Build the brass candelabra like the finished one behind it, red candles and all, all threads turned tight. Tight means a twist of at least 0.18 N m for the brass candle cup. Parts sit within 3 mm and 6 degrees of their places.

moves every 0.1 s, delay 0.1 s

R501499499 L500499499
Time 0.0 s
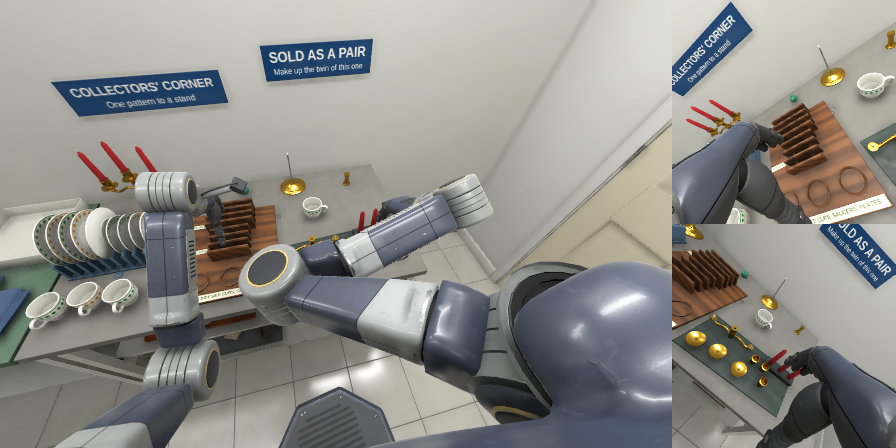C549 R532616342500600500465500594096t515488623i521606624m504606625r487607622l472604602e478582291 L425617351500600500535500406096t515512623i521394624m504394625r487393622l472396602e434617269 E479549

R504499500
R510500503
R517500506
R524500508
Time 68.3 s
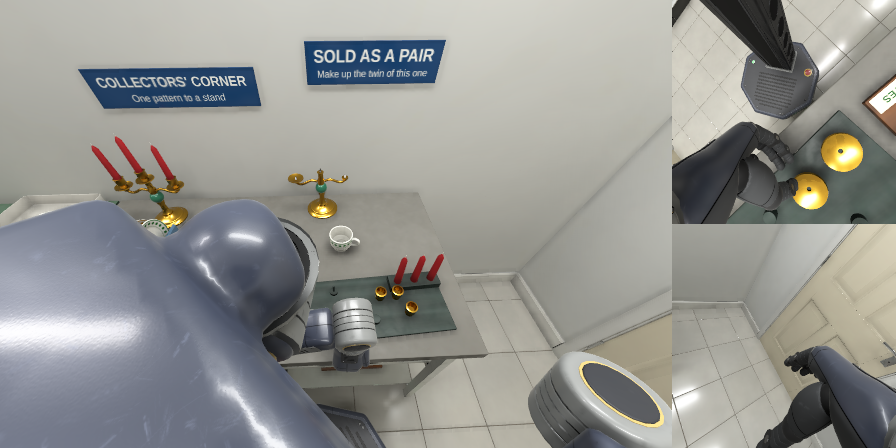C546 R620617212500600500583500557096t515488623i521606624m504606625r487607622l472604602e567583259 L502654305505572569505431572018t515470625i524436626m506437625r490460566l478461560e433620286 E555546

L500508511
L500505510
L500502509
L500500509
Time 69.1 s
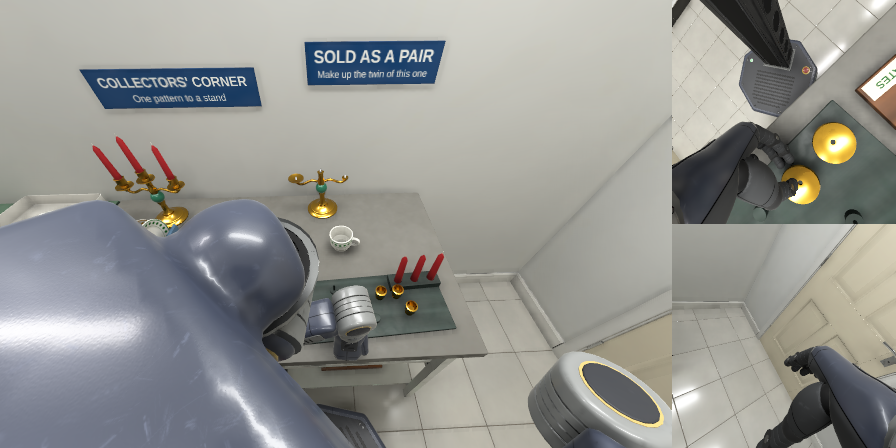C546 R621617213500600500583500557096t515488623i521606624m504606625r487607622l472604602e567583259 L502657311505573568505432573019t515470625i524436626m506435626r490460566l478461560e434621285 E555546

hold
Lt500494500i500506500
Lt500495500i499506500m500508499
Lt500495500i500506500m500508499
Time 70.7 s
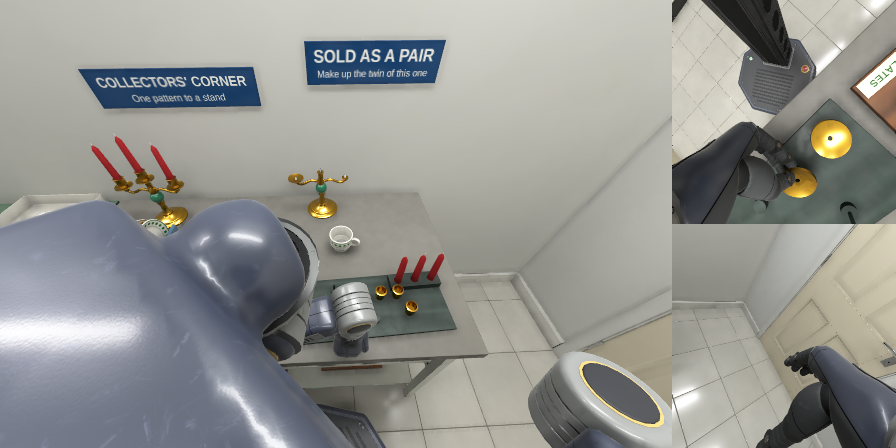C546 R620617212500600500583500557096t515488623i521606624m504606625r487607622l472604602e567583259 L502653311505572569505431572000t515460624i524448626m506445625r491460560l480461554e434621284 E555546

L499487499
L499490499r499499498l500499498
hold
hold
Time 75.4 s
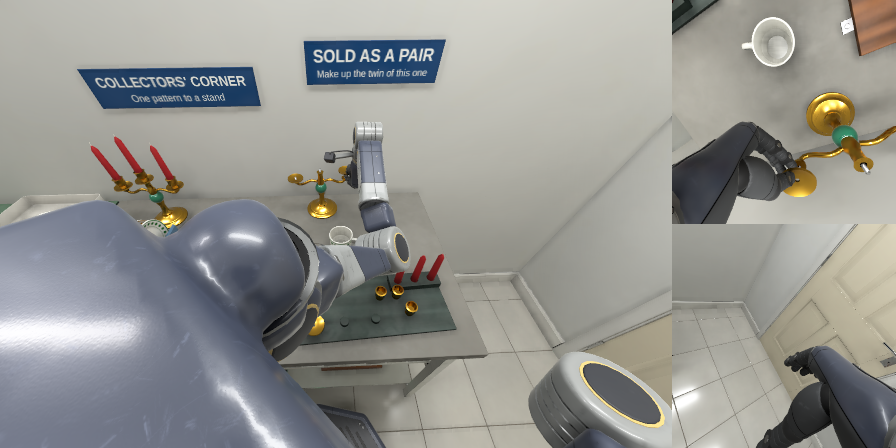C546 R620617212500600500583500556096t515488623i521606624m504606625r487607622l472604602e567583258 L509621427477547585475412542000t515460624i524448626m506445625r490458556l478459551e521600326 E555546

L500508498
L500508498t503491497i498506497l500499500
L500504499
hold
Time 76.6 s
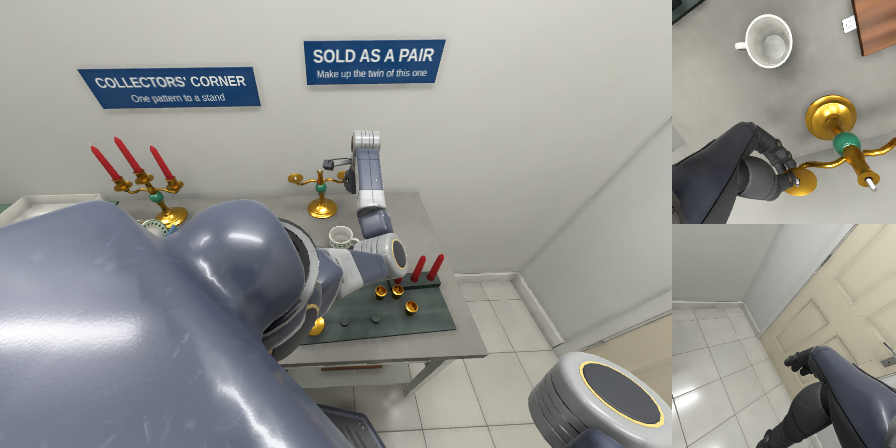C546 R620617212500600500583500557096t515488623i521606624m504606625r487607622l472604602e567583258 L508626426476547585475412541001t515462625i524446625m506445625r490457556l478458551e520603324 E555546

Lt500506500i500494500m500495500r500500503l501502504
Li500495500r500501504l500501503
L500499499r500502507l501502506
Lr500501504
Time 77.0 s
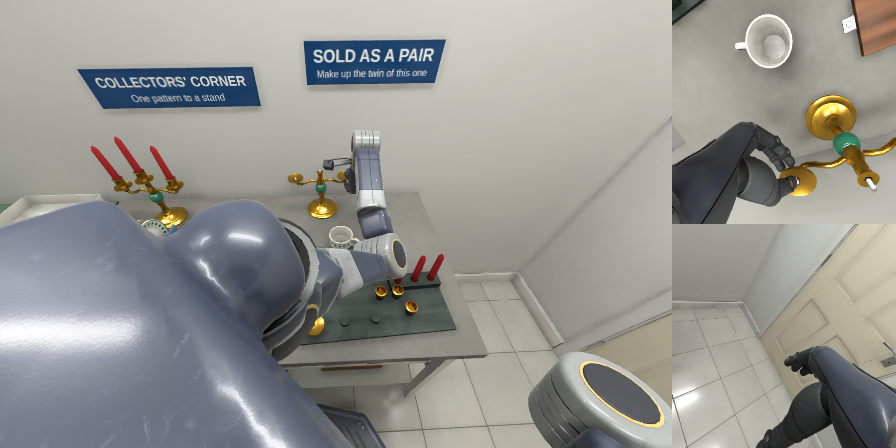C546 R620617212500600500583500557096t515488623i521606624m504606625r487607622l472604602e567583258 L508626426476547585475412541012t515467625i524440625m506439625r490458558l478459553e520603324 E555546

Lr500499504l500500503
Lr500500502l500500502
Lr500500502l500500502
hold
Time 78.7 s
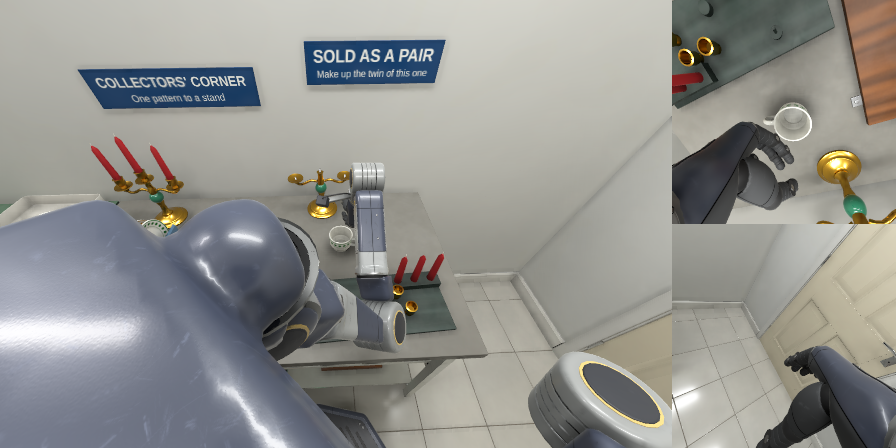C546 R620617212500600500583500556096t515488623i521606624m504606625r487607622l472604602e567583258 L505626386476548585475413542018t515470625i524437626m506437625r490460566l479461560e518620297 E555546

L490512447
L490512447e451521463
L490512447
L491510450
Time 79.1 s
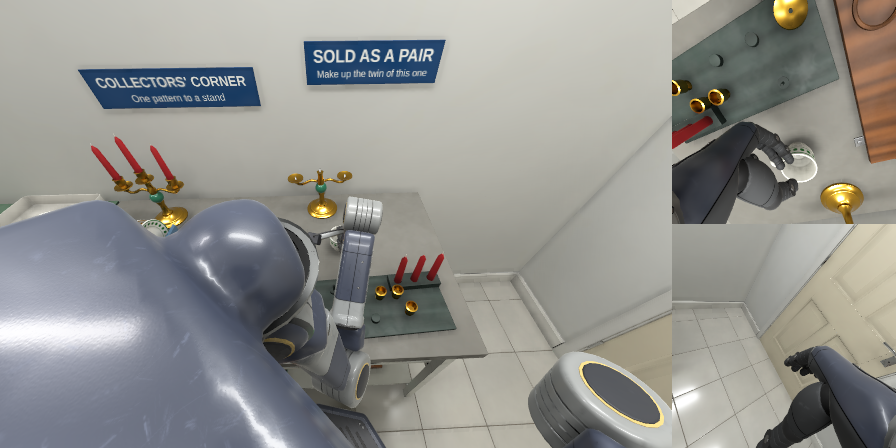C546 R620617212500600500583500557096t515488623i521606624m504606625r487607622l472604602e567583259 L501631363476547585475413542018t515470625i524437626m506437625r490460566l479461560e500631280 E555546

L491509455
L492511454e408491510
L491513450e414481511
L490514446e429475510
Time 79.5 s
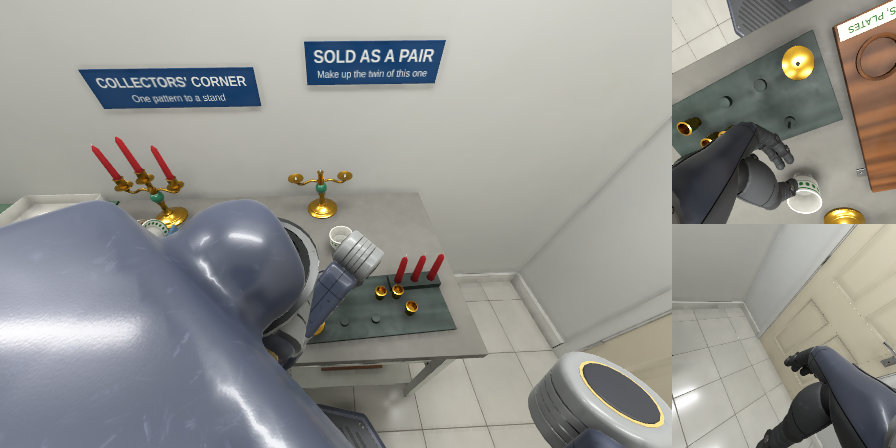C546 R620617212500600500583500556096t515488623i521606624m504606625r487607622l472604602e567583259 L498635342476547585475412541018t515470625i524437626m506437625r490460566l479461560e461633279 E555546

L491514445498499499500e445475512
L491515446496498499500
L491516447495497500500
L491517449493495500500
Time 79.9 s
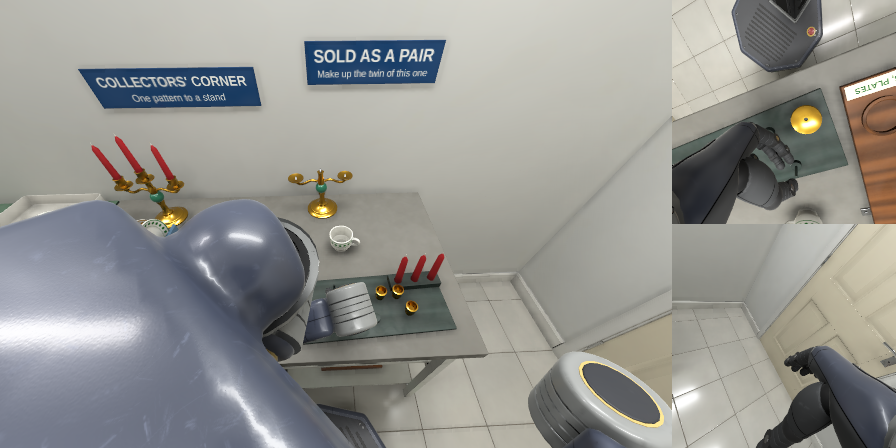C546 R620617212500600500583500557096t515488623i521606624m504606625r487607622l472604602e567583259 L494641319475550583474414544018t515470625i524437626m506437625r490460566l479461560e436622284 E555546

L492518453491493499500
L495518464488491499500
L497517479486489499500
L499513492486489498500
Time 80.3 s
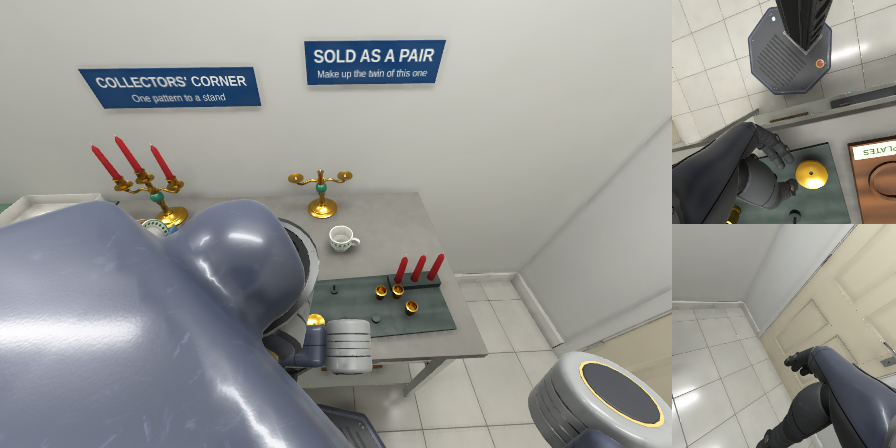C546 R621617212500600500583500557096t515488623i521606624m504606625r487607622l472604602e567583259 L491649301467561572468421553018t515470625i524437626m506437625r490460566l479461560e431618286 E555546

L501509502488491497500
L501506505492494498500
L500503503
hold
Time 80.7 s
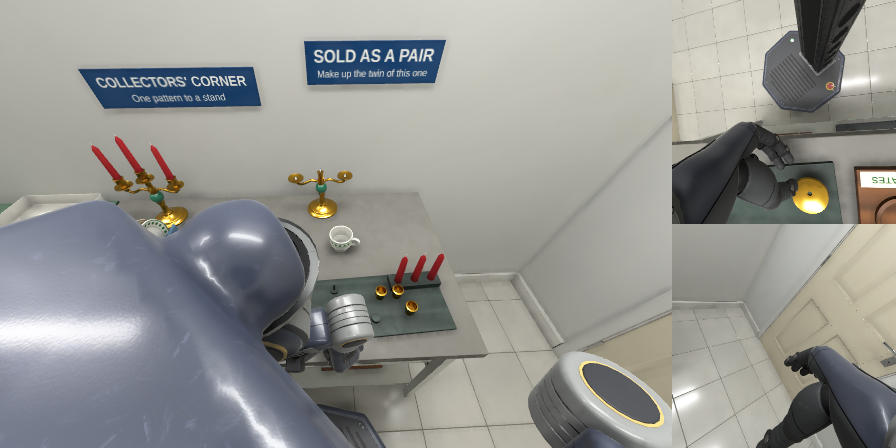C546 R621617212500600500583500557096t515488623i521606624m504606625r487607622l472604602e567583259 L491653301461572558460430560018t515470625i524437626m506437625r490460566l479461560e432620278 E555546

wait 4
L499500499
hold
L499500500
L499500500
hold
L498501500
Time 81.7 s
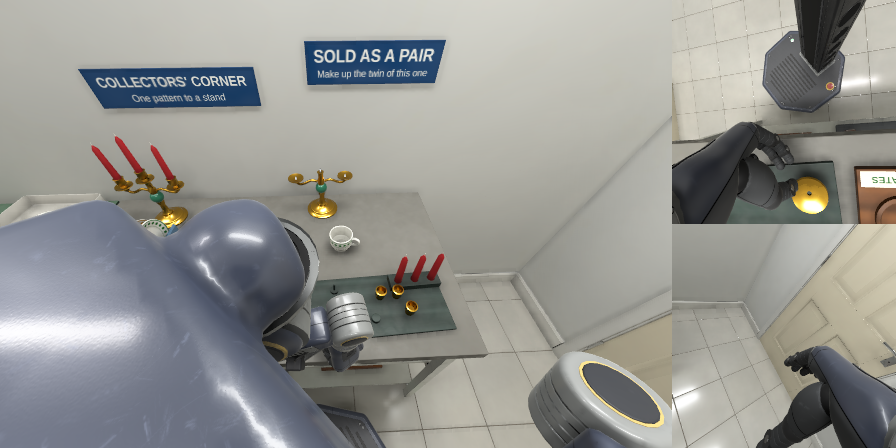C546 R620617212500600500583500557096t515488623i521606624m504606625r487607622l472604602e567583259 L491653302461572558460430560018t515470625i524437626m506437625r490460566l479461560e432620278 E555546

L496505506
L493508512
L492507513
L493505510
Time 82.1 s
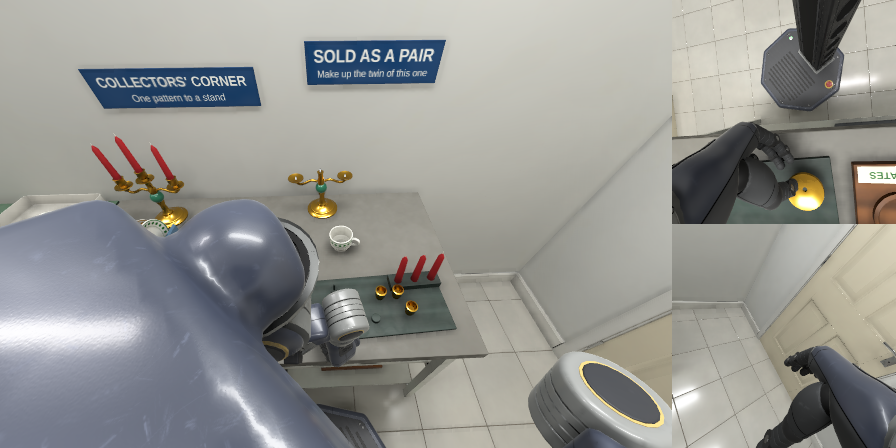C546 R620617212500600500583500557096t515488623i521606624m504606625r487607622l472604602e567583259 L489656305461572558460430560018t515470625i524437626m506437625r490460566l479461560e430618277 E555546

L494503509
L494501508
hold
hold
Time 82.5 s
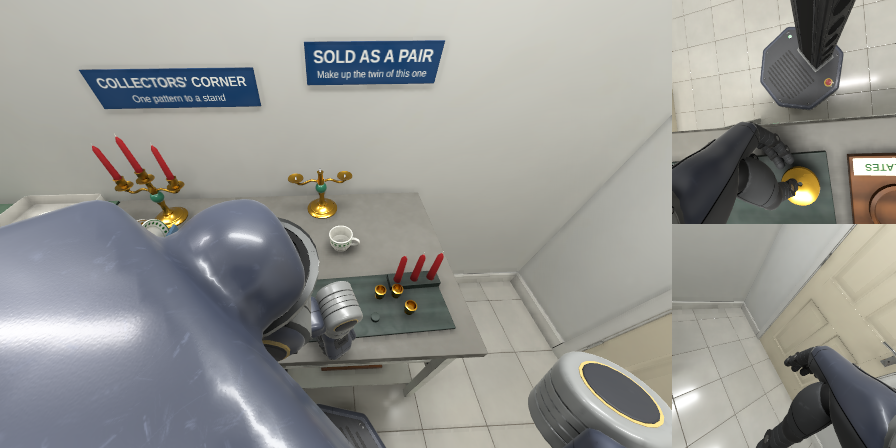C546 R620617213500600500583500556096t515488623i521606624m504606625r487607622l472604602e567583259 L487657309462572557460431560019t515470625i524437626m506435625r490460566l479461560e429617276 E555546

Lt500498500i500501500
Lt500494500i500506500m500504500
L496502503501499501500t500494500
Lt500494500i500506500m500505500
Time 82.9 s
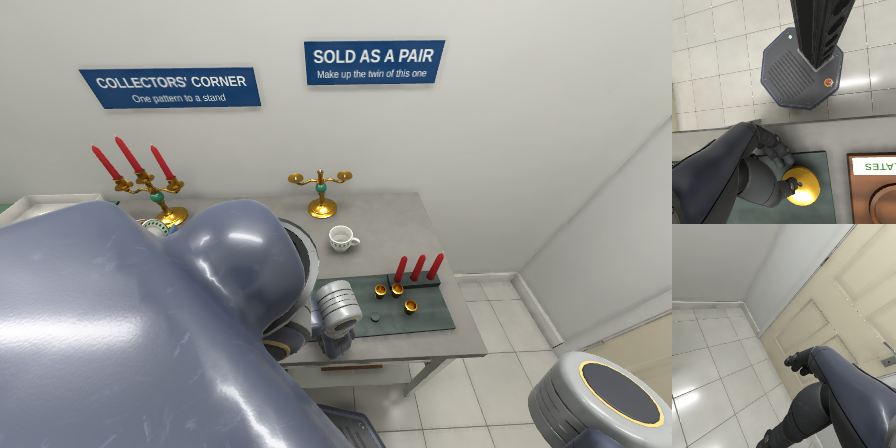C546 R620617212500600500582500557096t515488623i521606624m504606625r487607622l472604602e567583259 L487657308462573557460431560014t515467625i524440626m506436625r490460566l479461560e428617276 E555546

Lt500494500i500506500m500505501
Lt500495500i500506500m500504501
Lt500494499i500506499m500505500
Lt500498499i499502499m500506499
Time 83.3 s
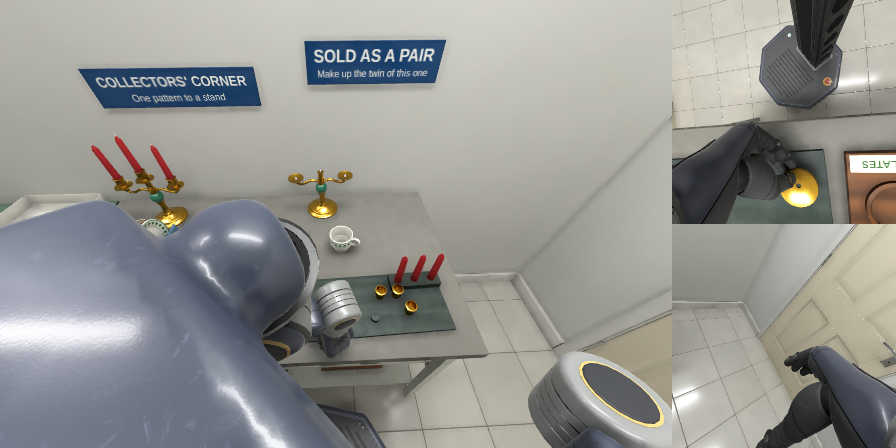C546 R621617212500600500583500557096t515488623i521606624m504606625r487607622l472604602e567583259 L487657309461572557460431560002t515461625i524446626m506443626r490460566l479461560e429617275 E555546

Lm500506499
Lt501494498i499503499m500501499
Lt501489497i499506499m500501499r500500497l500500498
Lt501488496i499506498l501500497
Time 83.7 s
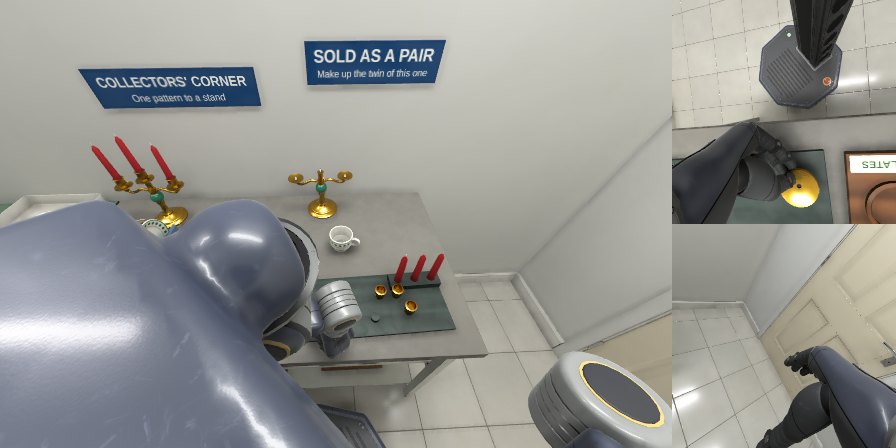C546 R620617212500600500583500556096t515488623i521606624m504606625r487607622l472604602e567583259 L486657309461572558460430560000t515461625i524447626m506446625r490460566l479461560e428617275 E555546

Lt501489497m500503498r500500497
Lt501490497i498506498r500500497l501500497
Lm499504498r500500497
L500496500t501491497l500500497
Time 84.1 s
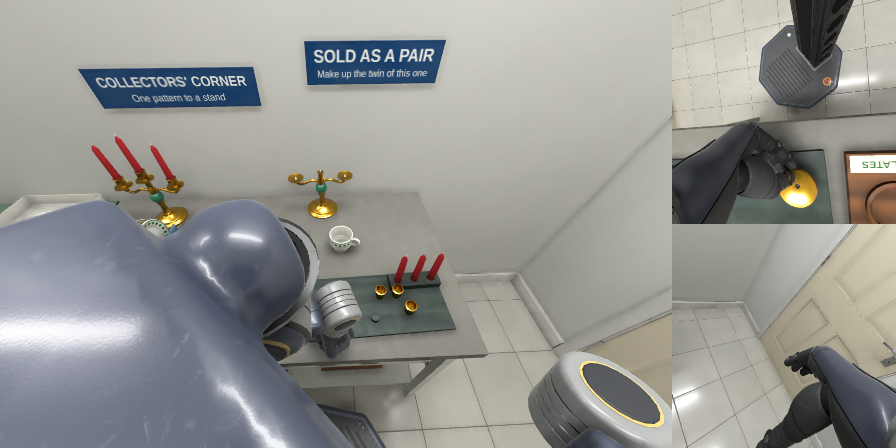C546 R621617212500600500583500556096t515488623i521606624m504606625r487607622l472604602e567583259 L487657309461572558460430560000t515459624i524447626m507445625r490460562l480461556e428617275 E555546

L500491500r500500497
L500488499
L500486499r500499497l500499498
L499486499
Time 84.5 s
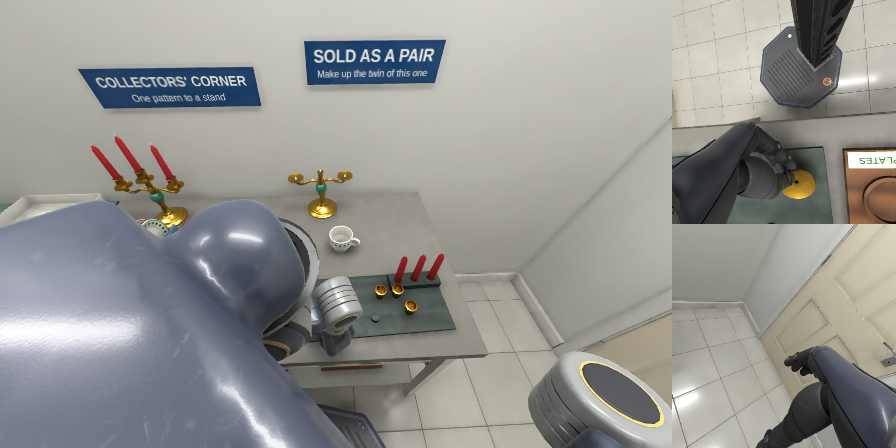C546 R621617212500600500583500557096t515488623i521606624m504606625r487607622l472604602e567583259 L487653309461572557460431560000t514459625i524448626m506445625r491460559l479461554e430618275 E555546

L499487499
L499491499r499499498l500499499
hold
hold
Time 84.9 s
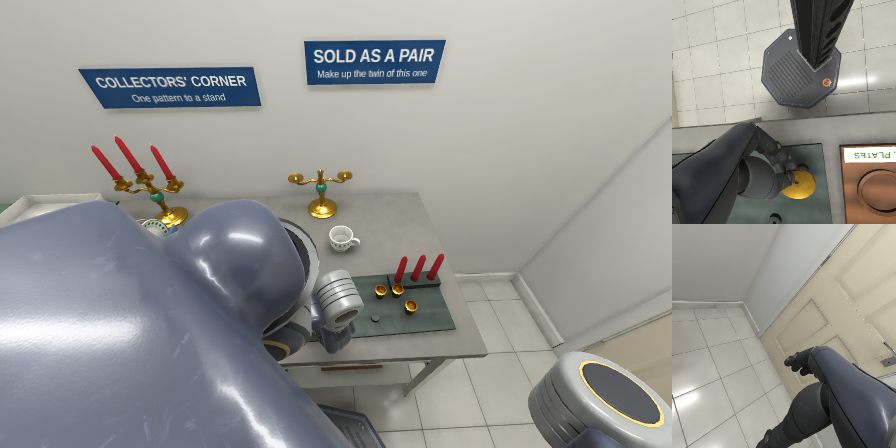C546 R620617212500600500583500557096t515488623i521606624m504606625r487607622l472604602e567583259 L487649309461572558460431560000t514459625i524448626m506445625r490459557l479460552e432619275 E555546

L499499501r500498499l500499499
L498498511502501501500
L497498523503502501500
L497497536505502501500
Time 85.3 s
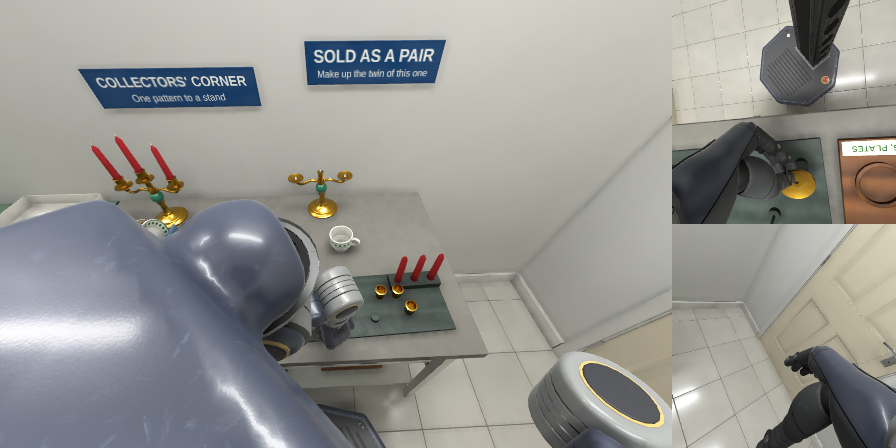C546 R621617212500600500583500556096t515488623i521606624m504606625r487607622l472604602e567583259 L486648313461571559461429559000t514459625i524448626m506445625r490457556l478459551e433620276 E555546

L496495546507503502500
L496494552508503502500
L497492553508503502500
L498491552507503502500
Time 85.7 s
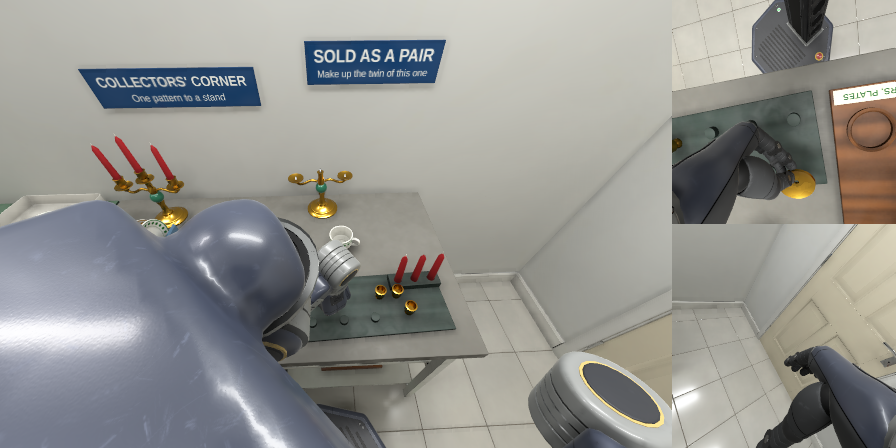C546 R621617212500600500583500557096t515488623i521606624m504606625r487607622l472604602e567583259 L485646334462564567465423553000t514459625i524448626m506445625r490457556l478459551e443626276 E555546

L500490549507503502500
L501491538506502501500
L501494524
L501496517502501501500e579499486
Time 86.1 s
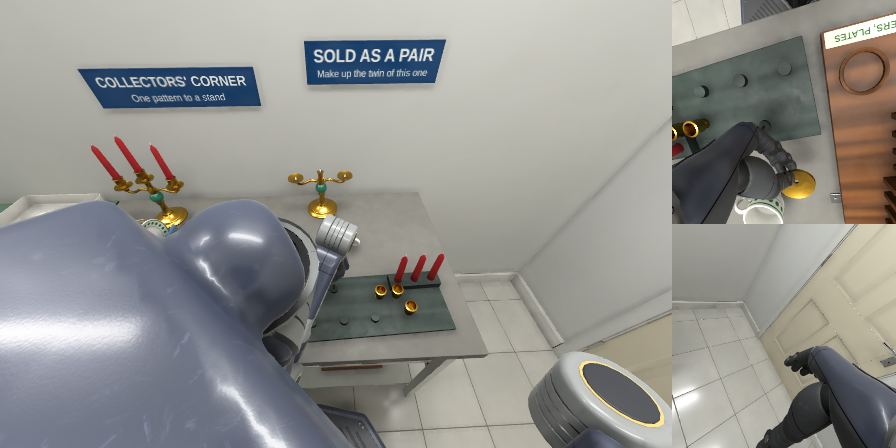C546 R620617212500600500583500556096t515488623i521606624m504606625r487607622l472604602e567583258 L485642352463558573467419548000t514459625i524448626m506445625r490457556l478459551e467634277 E555546

L501496515502502501500e566494494
L501494516502501501500e542493505
L500494518503501501500e529494510
L503492528503501501500
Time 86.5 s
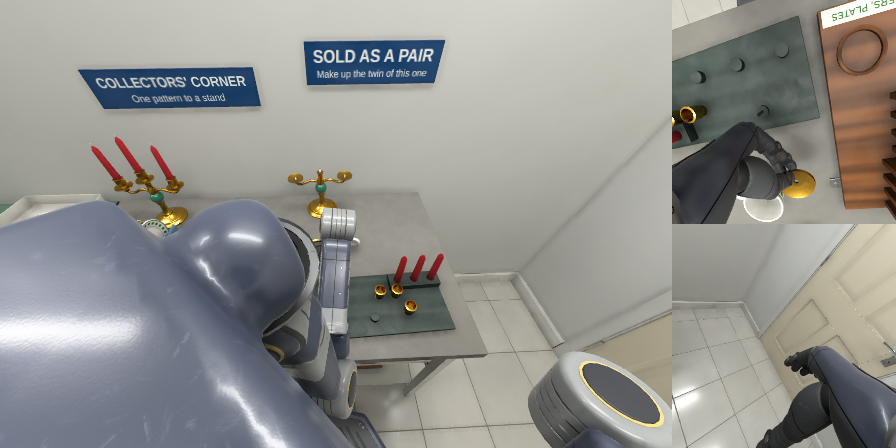C546 R620617212500600500583500557096t515488623i521606624m504606625r487607622l472604602e567583259 L486641360464556574469418547000t514459625i524448626m506445625r490457556l478459551e494633275 E555546

L507488541503501501500
L510483549504501501500
L512480550
L516478548e532471544
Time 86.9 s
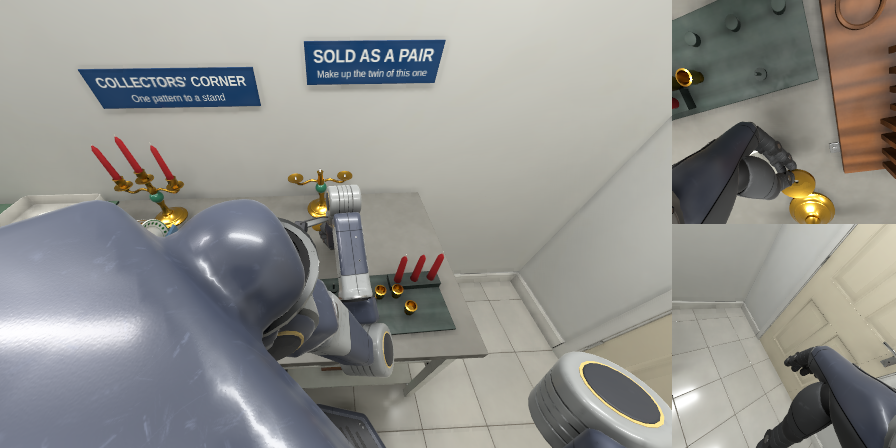C546 R620617212500600500583500556096t515488623i521606624m504606625r487607622l472604602e567583259 L489635378464553577470415545000t514459625i524448626m506445625r490457556l478459551e512626288 E555546

L519476546e527468542
L520474544e521467540
L520473543500500500500
L517472544
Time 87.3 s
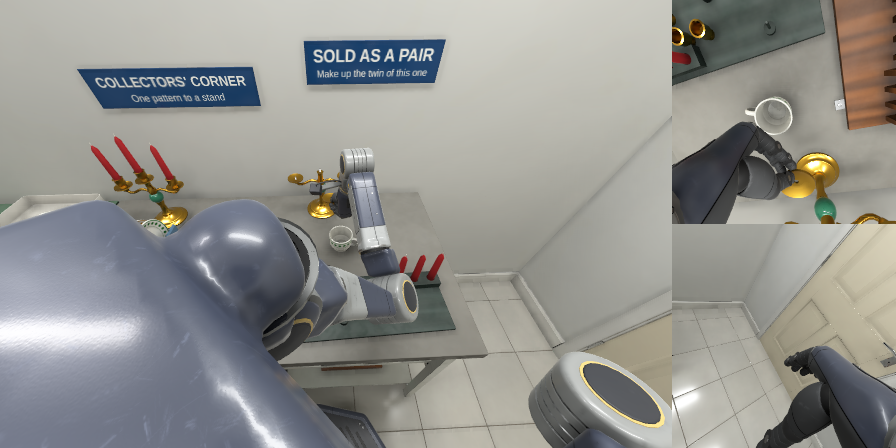C546 R620617212500600500583500557096t515488623i521606624m504606625r487607622l472604602e567582258 L497625399464553577470415544000t514459625i524448626m506445625r490457556l478459551e524612307 E555546

L511472545
L498475544502500499500
L485479541503501500500
L477486530504502500500e489483523
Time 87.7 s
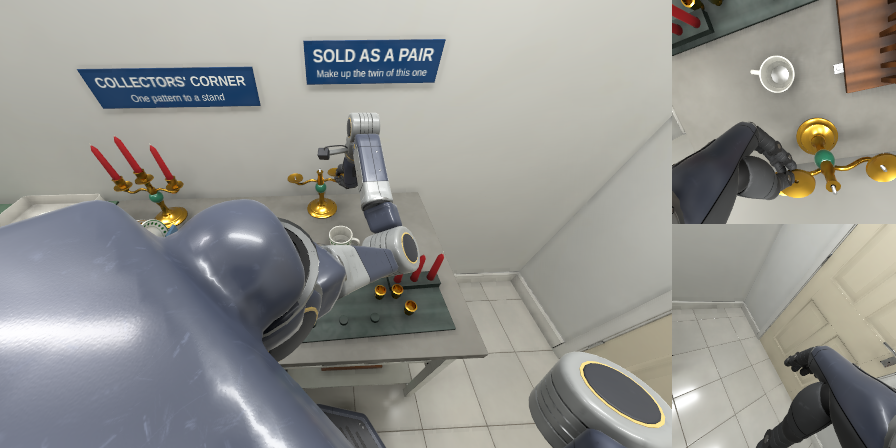C546 R620617212500600500583500557096t515488623i521606624m504606625r487607622l472604602e567582258 L500614419464552577470415544000t514459625i524448626m506445625r490457556l478459551e524598324 E555546

L476493516504502500500
L484497506
hold
hold
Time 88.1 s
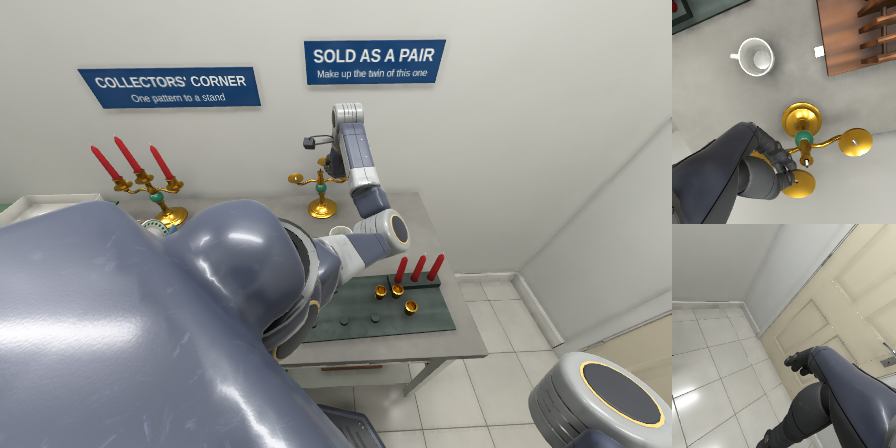C546 R620617212500600500583500557096t515488623i521606624m504606625r487607622l472604602e567583258 L492611426465549580471413541000t514459625i524448626m506445625r490457556l478459551e521593332 E555546

hold
L499500498501500500500
L499499498
L498500498
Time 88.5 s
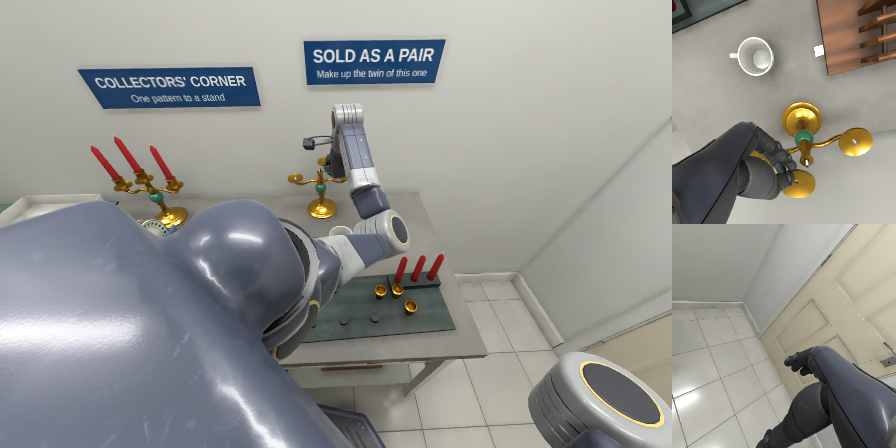C546 R620617212500600500582500557096t515488623i521606624m504606625r487607622l472604602e567583258 L492611426465549580472413540000t514459625i524448626m506445625r490457556l478459551e520593331 E555546

L494502495501500500500
L489505493502500501500
L488506493502500501500
L490506494502500500500
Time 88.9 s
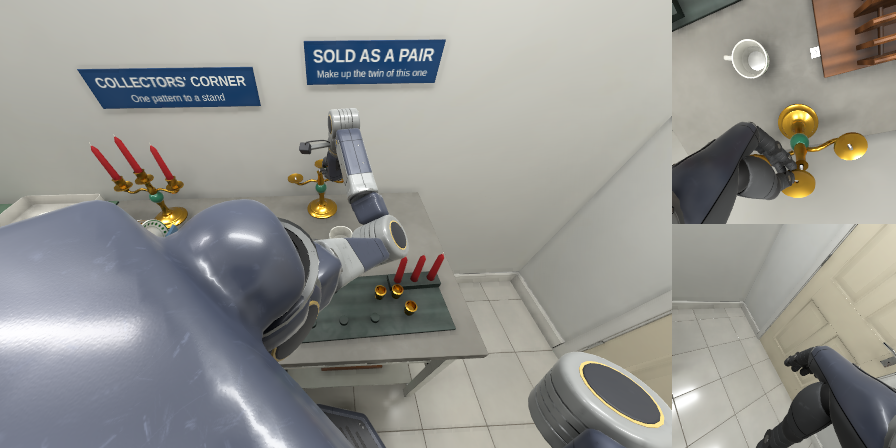C546 R620617212500600500583500557096t515488623i521606624m504606625r487607622l472604602e567583258 L489613424465547581472412539000t514459625i524448626m506445625r490457556l478459551e520596330 E555546

L495507496
L499508498
L500509499
L500507499
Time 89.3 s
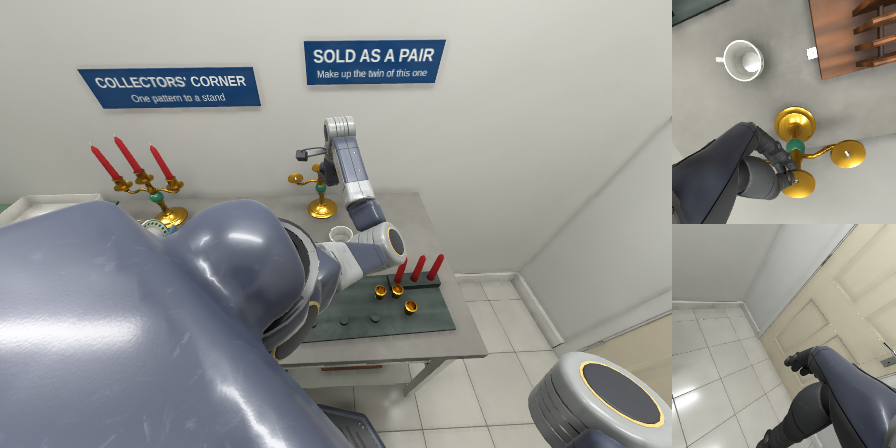C546 R620617212500600500583500556096t515488623i521606624m504606625r487607622l472604602e567583258 L487617424465546582472412538000t514459625i524448626m506445625r490457556l478459551e519599328 E555546

L499503498
L499500498
hold
hold
